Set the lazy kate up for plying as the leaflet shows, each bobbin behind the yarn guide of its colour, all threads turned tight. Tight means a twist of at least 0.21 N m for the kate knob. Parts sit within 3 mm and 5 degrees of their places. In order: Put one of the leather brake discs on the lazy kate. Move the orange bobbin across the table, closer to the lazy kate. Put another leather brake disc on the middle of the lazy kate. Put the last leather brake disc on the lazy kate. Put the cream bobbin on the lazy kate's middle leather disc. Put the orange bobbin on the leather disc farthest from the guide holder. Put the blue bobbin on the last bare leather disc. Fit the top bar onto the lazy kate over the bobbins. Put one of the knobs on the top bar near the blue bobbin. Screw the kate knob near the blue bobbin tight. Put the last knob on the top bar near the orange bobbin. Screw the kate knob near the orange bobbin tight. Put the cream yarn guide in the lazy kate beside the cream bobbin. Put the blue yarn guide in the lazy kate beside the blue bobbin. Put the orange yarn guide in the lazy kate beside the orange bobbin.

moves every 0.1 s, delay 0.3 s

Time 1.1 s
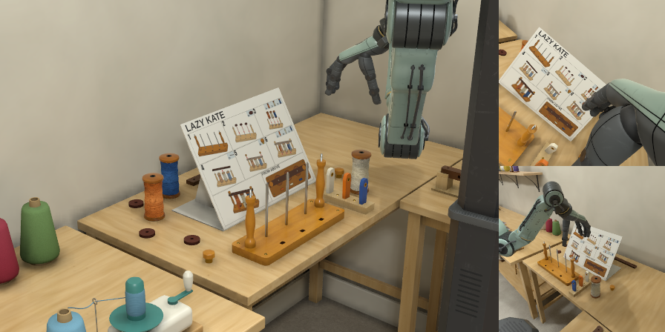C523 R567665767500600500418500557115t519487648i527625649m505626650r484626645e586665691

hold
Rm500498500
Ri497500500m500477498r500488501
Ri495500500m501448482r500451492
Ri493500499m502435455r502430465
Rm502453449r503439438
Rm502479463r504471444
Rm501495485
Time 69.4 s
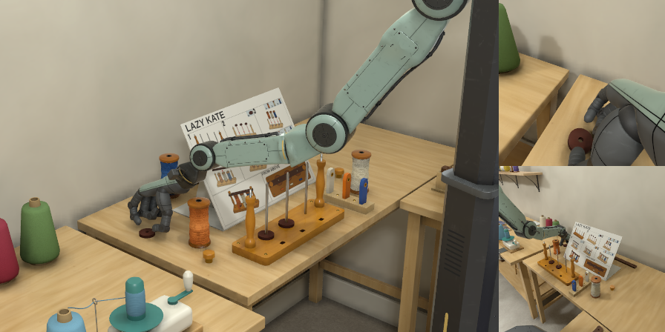C523 R432745727476593471423500564028t522523628i522589631m508552589r486549579e546663696

R499511500
R500512500
R501511500
hold
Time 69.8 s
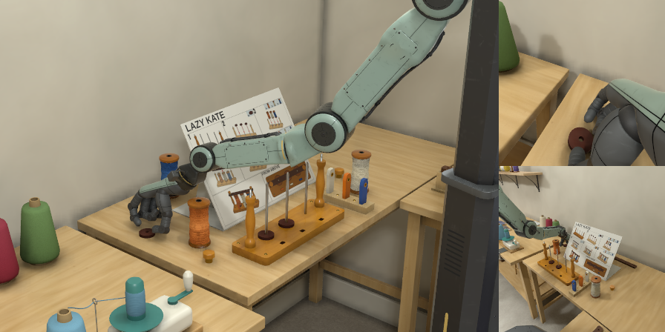C523 R432746728476593471423500564028t522523628i522589631m508552589r486549579e545662697

R501502500i500501500
hold
hold
Rt500503500i500497500
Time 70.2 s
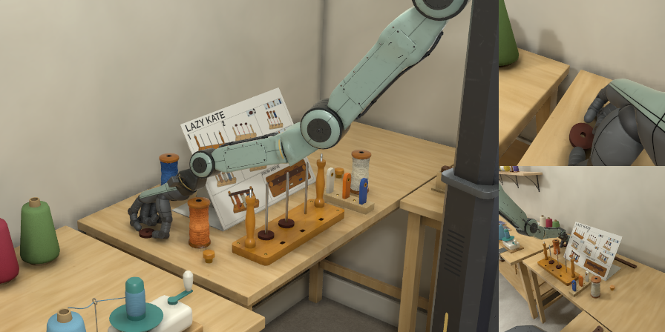C523 R432749728476593471423500564028t522523628i522588630m508552589r486549579e543660698

Rt500505501i500496501
Ri500496501
Rt500504500i501496500
Rt500503500i501495500
Rt500503500i501495500
Rt500499500i499500500
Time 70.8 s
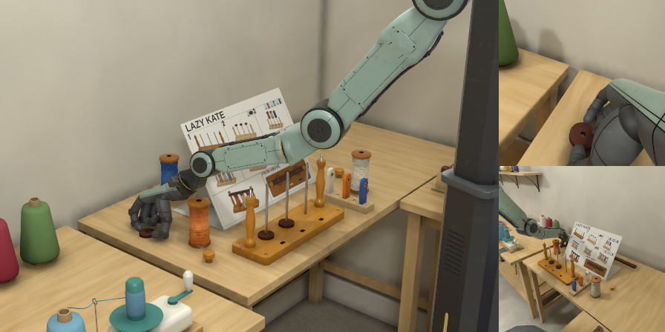C523 R432749728476593471424500564023t523527629i522585630m508552589r486549579e543660698

Rt500501499i500499499m500500498r500500499
Rt500504498i501497498m500499496r500500496
Ri501496499
Rt500505499i501495499m500500496r500500496
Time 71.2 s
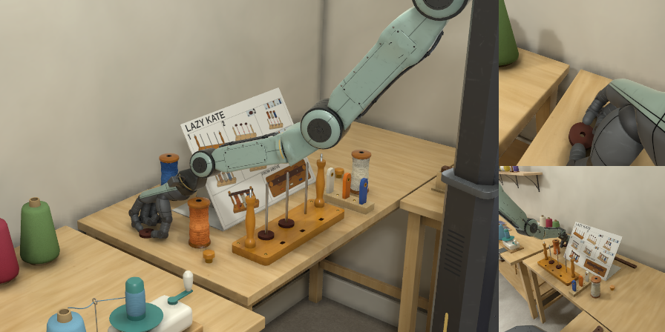C523 R432749728476593471424500564020t523528629i523582631m508552589r486549579e543660698

R500499500m500500496r500500497
R500497499m500500496r500500497
R500494500t499503499m500500496r500501497
R500488500t499501499i500497499m500500496r500501497
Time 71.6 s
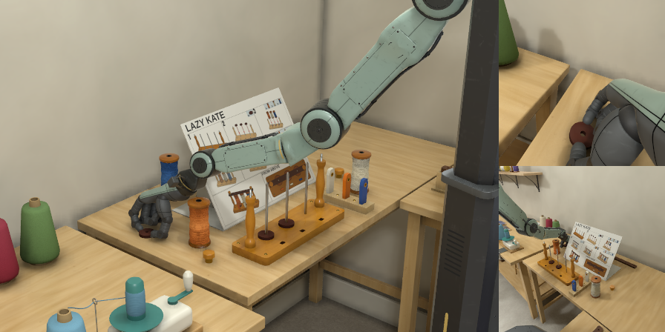C523 R432750728476593471424500564019t523529628i523582630m508552585r486549575e543660698

R500479500500502500500t500501500m500501498
R502472499500506500500m500501500
R505468499500509501500r500500501
R508466499500510501500t500502499
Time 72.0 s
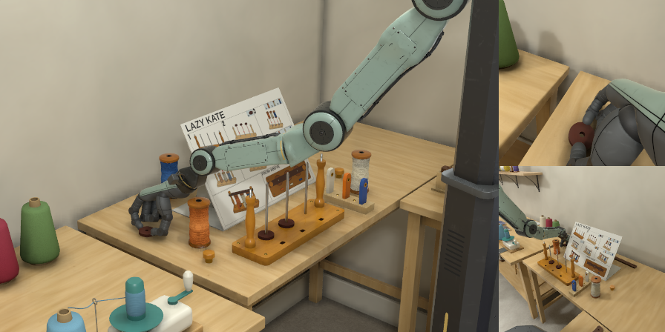C523 R432747728476593471424500564018t523529629i523582630m508552580r486550572e545662697

R512465499500512500500t500503498i500497499r500501500
R518464498500514500500m500501499r500501498
R525465497500517501500t500504498i501495499m500501497r500501497
R534469497500520501500
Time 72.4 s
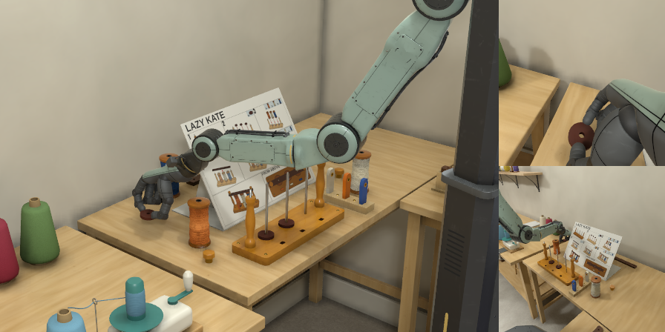C523 R434733727472593475432499573019t523529629i523582630m508553580r486550571e553667692

R543475496500522500500m500500497r500501498
R548482496500523500500
R550488497500523500500
R551492499500523500500
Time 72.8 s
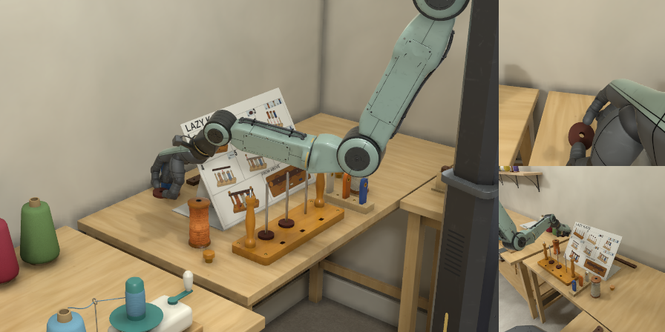C523 R445718727465592483453498588019t523530629i523582630m508554577r486551569e565673685

R552493501500523500500
R551493503500523500500
R551493505499524500500
R550493507499524500500
